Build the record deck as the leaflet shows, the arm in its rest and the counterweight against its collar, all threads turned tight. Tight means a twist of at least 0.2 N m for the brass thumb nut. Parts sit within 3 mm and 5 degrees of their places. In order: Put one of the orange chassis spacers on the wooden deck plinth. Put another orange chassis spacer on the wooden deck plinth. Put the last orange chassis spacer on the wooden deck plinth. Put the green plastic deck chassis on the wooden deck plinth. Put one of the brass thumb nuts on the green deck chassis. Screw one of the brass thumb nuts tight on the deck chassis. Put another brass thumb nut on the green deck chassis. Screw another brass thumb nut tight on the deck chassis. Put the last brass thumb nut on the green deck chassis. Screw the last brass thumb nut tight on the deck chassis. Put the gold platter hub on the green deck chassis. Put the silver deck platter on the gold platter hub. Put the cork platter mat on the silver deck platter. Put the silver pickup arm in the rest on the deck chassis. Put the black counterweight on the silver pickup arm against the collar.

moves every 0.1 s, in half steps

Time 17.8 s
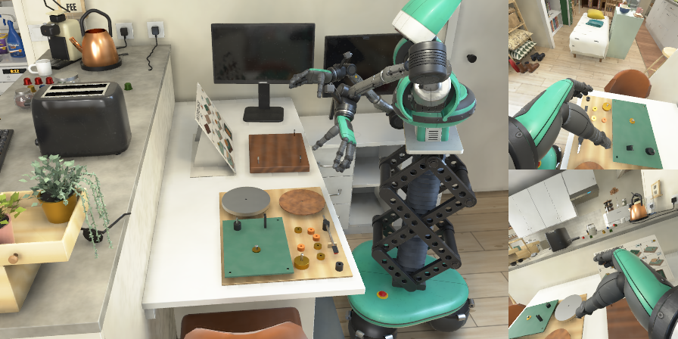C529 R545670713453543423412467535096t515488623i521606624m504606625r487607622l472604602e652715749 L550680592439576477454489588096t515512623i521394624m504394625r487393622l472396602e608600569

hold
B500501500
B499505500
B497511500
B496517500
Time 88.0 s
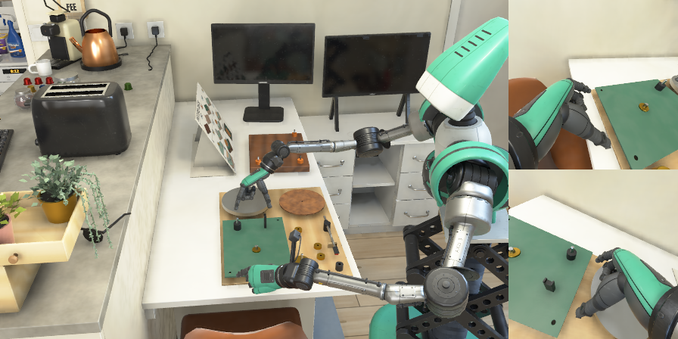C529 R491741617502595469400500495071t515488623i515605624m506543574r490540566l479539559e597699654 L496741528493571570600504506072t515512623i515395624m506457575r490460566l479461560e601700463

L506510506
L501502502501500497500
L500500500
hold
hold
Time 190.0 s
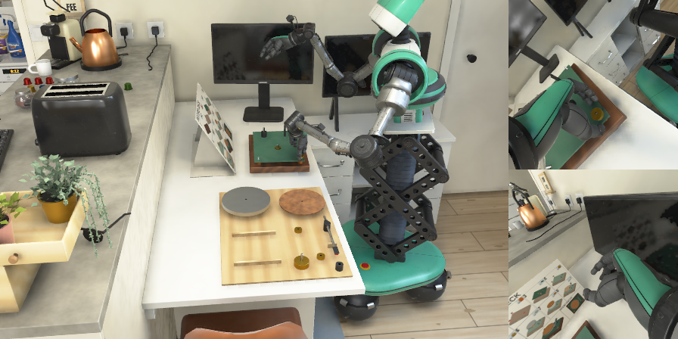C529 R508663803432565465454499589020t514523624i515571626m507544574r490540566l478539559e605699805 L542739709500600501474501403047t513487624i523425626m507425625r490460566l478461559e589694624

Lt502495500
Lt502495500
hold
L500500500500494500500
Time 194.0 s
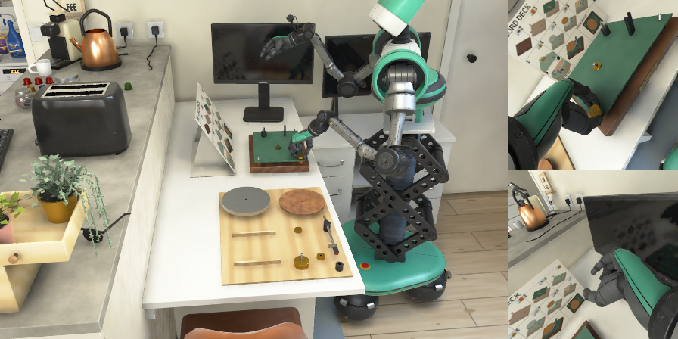C529 R508663803432564465454499589020t514523624i515571626m507544574r490540566l478539559e605699805 L542740709499600500590501457018t516470624i524437625m506436625r491459557l479459552e611705627

L502498499500596500500i498508497r499499499
L501498497502596499500t500483495i498509497r500498499
L501496497502596499500t501480493i498510496m499509496
L501496497502596499500t502478492i498511496m499510496e445476503
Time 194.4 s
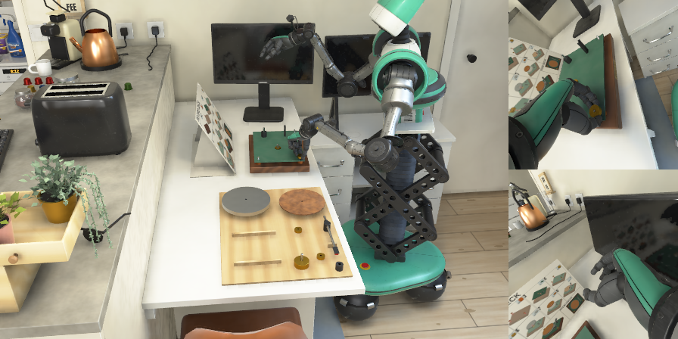C529 R508663803432564465454499589020t514523624i515571626m507544574r490540566l478539559e605699805 L543740708499600500534500406019t515470624i524437625m506435625r490457556l478458551e598692618

L501496497502596499500t502478492i498512496m500511496
L501494497502590499500t502477492i498513496
L501494497502558499500t502475491i498514496m500513495
hold
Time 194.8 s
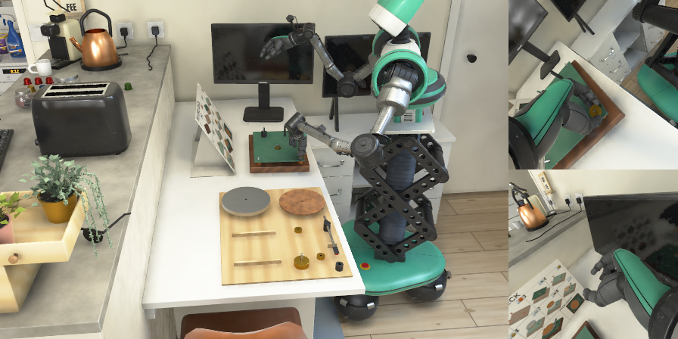C529 R508663803432565465454499589020t514523624i515571626m507544574r490540566l478539559e605699805 L542740708499600501476501403018t515469624i523437625m506435625r490457556l478459551e589692623

Lt502477491i498513495m499512494
Lt502479493i498512496m500512495
Lt502485495i499509497m500509496
Lt501495498i500503499m500503499
Lt501500500i500499500m500499500
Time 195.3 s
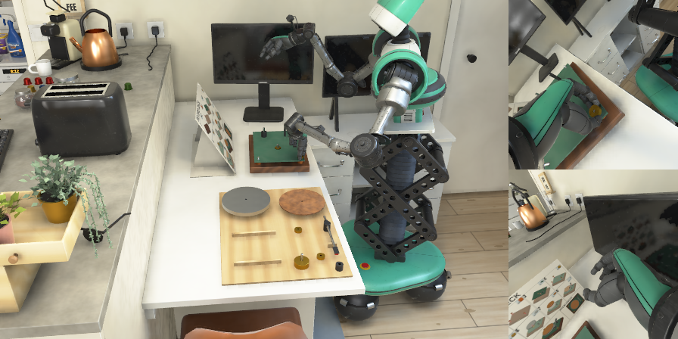C529 R508663803432565465454499589020t514523624i515571626m507544574r490540566l478539559e605699805 L542740708500600501474501403019t514470624i524437625m506435625r490457556l478459551e589692623

Lt500501500i500498500m500499500
Lt500501500i500498500m500498500
Lt500502500i500498500m500498500
Lt500506500i500494500m500495500r500501501l500501501
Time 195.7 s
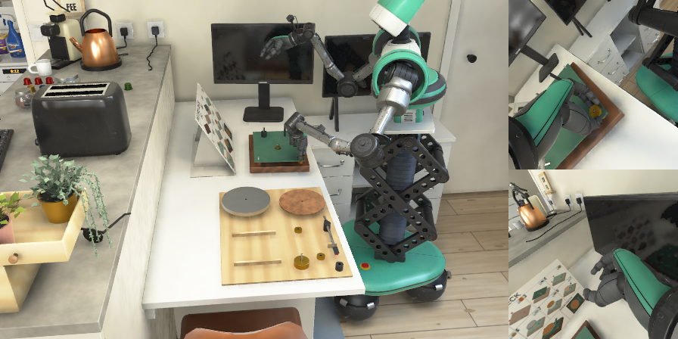C529 R508663803432564465454499589020t514523624i515571626m507544574r490540566l478539559e605699805 L543740708500600501475501403024t514472624i524434625m506432625r490457556l478459551e589692623

Lt501507500i500494500m500493500r500501502l501502503
Lm500496500r500502506l500502505
Lm500499500r500501504
L500500500500494500500r500501507
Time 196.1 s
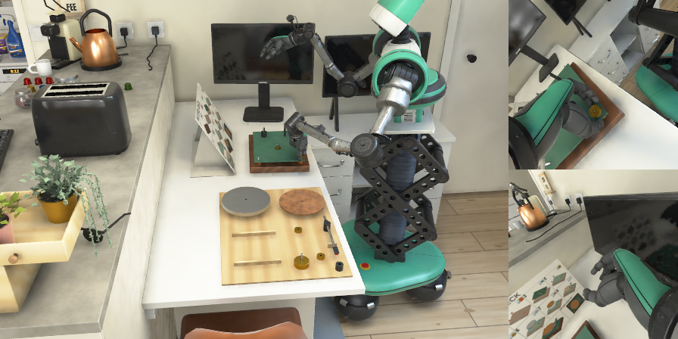C529 R508663803432564465454499589020t514523624i515571626m507544574r490540566l478539559e605699805 L543740708500600501475501403036t515478624i524428625m506426625r490459561l478461555e589692623

L500500500500462500500r500501505l501500502
L500500500500426500500
L502500499500408500500l501500502
L502498499501406502500r500500501l500500502e555506478
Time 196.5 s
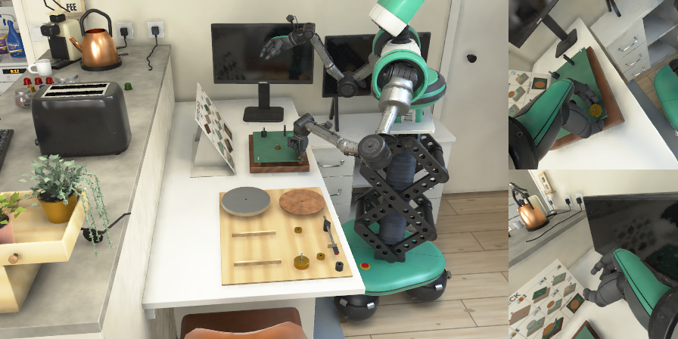C529 R508663803432564465454499589020t514523624i515571626m507544574r490540566l478539559e605699805 L542740708500600500519500402036t515478624i524428625m506427625r490460565l479461557e595691617

L503500501501406502500
L502500503500404500500l500500502
L501500502500404500500
L500498500499404503500
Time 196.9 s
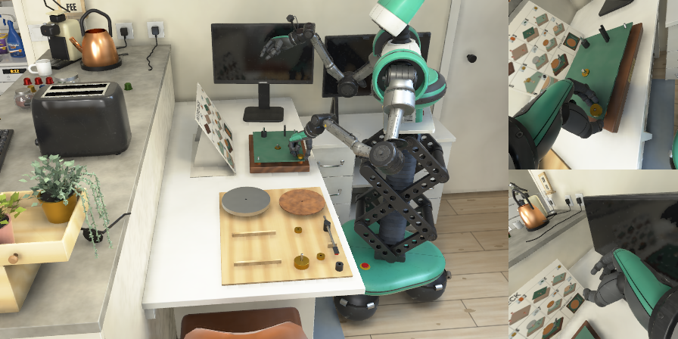C529 R508663803432564465454499589020t514523624i515571626m507544574r490540566l478539559e605699805 L543740708500600501577501436036t515478624i524428625m506427625r490460566l479461560e606699621

L500498500499404503500
L501498502498404501500
L501500502497404499500
L501500502497410499500
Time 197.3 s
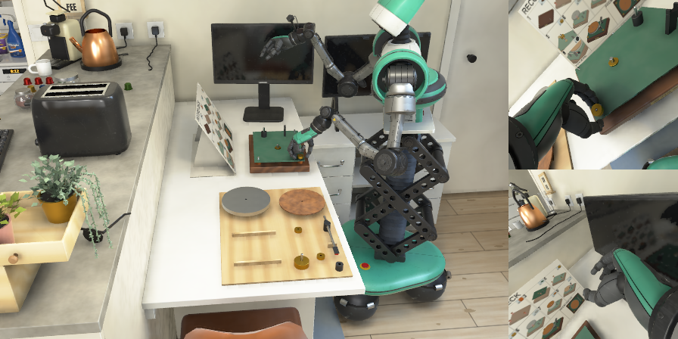C529 R508663803432564465454499589020t514523624i515571626m507544574r490540566l478539559e605699805 L542740708499600500600501501036t515478624i524428625m506427625r490460566l479461560e615713639

L504500502498442501500
hold
hold
hold
